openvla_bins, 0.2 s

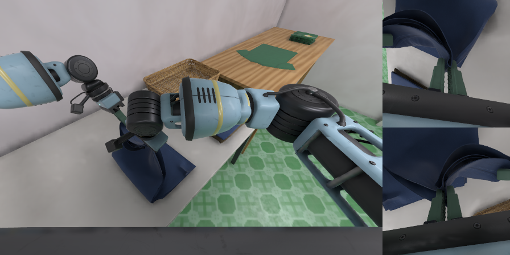R -147 48 458, -26 36 89, -75 -66 5, 5. L -246 -16 513, 35 72 60, -72 -20 66, 8. Base. Head 0 50. Camera 542, 0 -64 -77

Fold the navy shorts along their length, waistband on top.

120 134 123 128 128 128 11 119 134 123 128 128 128 15 136 119 128 128 128
